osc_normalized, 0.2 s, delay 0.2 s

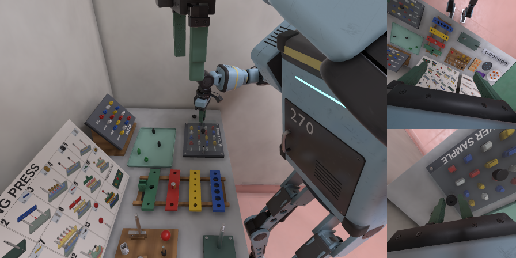R 232 -527 58, 0 0 -100, 55 84 -1, 31. L 432 -13 523, 0 0 -100, 0 100 0, 110. Base. Camera 512 332 632, -22 -78 -58, -97 25 2

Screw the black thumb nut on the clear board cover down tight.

[-0.004, 0.004, -0.001, 0.000, 0.004, 0.688, 0.44, 0.000, 0.000, 0.000, 0.000, 0.000, 0.000, -1.00, 0.000, 0.000, 0.000]
